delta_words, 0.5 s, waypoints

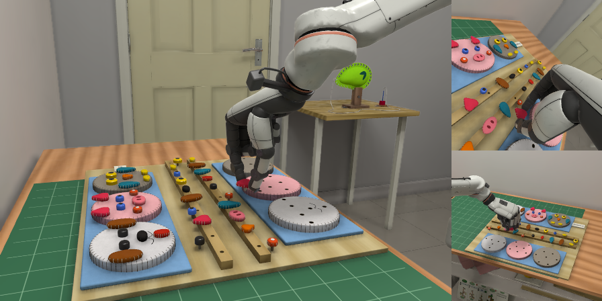R 43 240 691, -4 100 5, -55 -6 83, 9, tips 22 44 176, 22 85 177, 10 63 92, -14 60 81, -31 58 74. Base. Camera 321, 0 26 96, 100 -1 0

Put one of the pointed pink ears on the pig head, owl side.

R right 10 down 2 away 110 tipaway 1 cw 1 close 9t500505498i500496500m500500501r500500500l501500500 B500500500
